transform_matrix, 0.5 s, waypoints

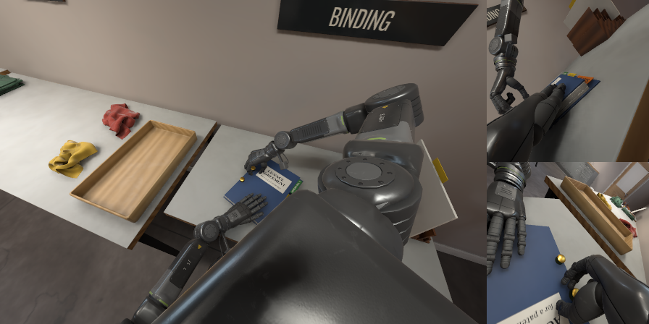R 326 -371 818, 0 0 -100, 65 76 0, 25, tips 16 27 124, 24 67 125, 7 67 125, -10 40 66, -21 39 59. L 206 -226 742, -3 -45 -89, 8 89 -45, 28, tips 50 -105 74, 27 -143 96, 4 -154 102, -18 -145 97, -40 -123 85. Base. Head -41 53. Camera 44 -49 1456, 46 -39 -80, -65 -76 0
right matrix: -0.759 0.652 0.002 0.326 0.652 0.759 -0.005 -0.371 -0.005 -0.002 -1.000 0.818; gripper: 0.025; thumb: 0.016 0.027 0.124; index: 0.024 0.067 0.125; middle: 0.007 0.067 0.125; ring: -0.010 0.040 0.066; little: -0.021 0.039 0.059
left matrix: -0.996 0.084 -0.030 0.206 0.088 0.888 -0.451 -0.226 -0.011 -0.452 -0.892 0.742; gripper: 0.028; thumb: 0.050 -0.105 0.074; index: 0.027 -0.143 0.096; middle: 0.004 -0.154 0.102; ring: -0.018 -0.145 0.097; little: -0.040 -0.123 0.085
base: 0.000 0.000 0.000
head: -0.714 0.923

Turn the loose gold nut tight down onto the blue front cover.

right matrix: -0.759 0.651 -0.001 0.366 0.651 0.759 -0.002 -0.402 -0.001 -0.002 -1.000 0.817; gripper: 0.026; thumb: 0.015 0.026 0.124; middle: 0.006 0.065 0.125; little: -0.021 0.039 0.060
left matrix: -0.996 0.081 -0.030 0.207 0.086 0.924 -0.372 -0.218 -0.002 -0.373 -0.928 0.719; gripper: 0.013; thumb: 0.052 -0.104 0.076; index: 0.025 -0.129 0.110; middle: 0.002 -0.137 0.117; ring: -0.018 -0.142 0.100
base: 0.000 0.000 0.001
head: -0.711 0.923
